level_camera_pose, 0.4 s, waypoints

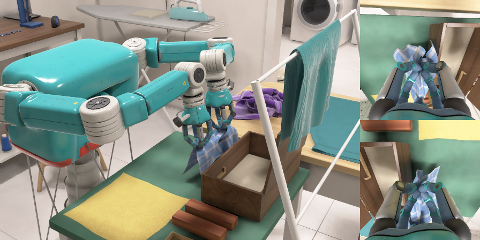R 50 611 1088, 13 99 -10, -19 13 97, 3, tips 0 -9 120, 5 0 118, 0 7 118, -4 0 117. L 127 609 1204, 15 98 -9, 97 -13 21, 7, tips 0 11 122, 7 0 119, 0 -10 120, -9 0 120. Base. Camera 737, -1 44 90, 100 1 0
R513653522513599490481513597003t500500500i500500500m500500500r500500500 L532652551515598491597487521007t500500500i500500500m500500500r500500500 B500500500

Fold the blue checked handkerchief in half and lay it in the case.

R524653514523596482483522596000t500512493i488500492m500487492r510500493 L543653543527595486595477523000t500486492i487500492m500517490r516500490
